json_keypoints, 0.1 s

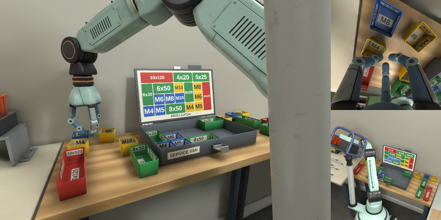R 435 373 75, -1 0 -100, -14 -99 1, 16, tips 0 -16 147, 13 8 146, -14 8 147. Base. Camera -134 351 268, 89 -40 -23, -41 -91 0
{"arm": {"points": [437.0, 373.3, 195.2, 438.1, 390.5, 75.1, 432.9, 355.1, 75.3], "thumb": [0.0, -15.9, 146.6], "index": [13.4, 8.0, 146.2], "middle": [-14.0, 7.7, 146.7]}, "base": [0.0, 0.0, 0.000]}

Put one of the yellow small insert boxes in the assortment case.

{"arm": {"points": [437.1, 378.0, 186.8, 439.5, 395.7, 66.8, 434.2, 360.2, 66.8], "thumb": [0.0, -16.6, 146.6], "index": [13.6, 8.0, 146.2], "middle": [-13.4, 8.0, 146.1]}, "base": [-0.1, 0.0, 0.000]}
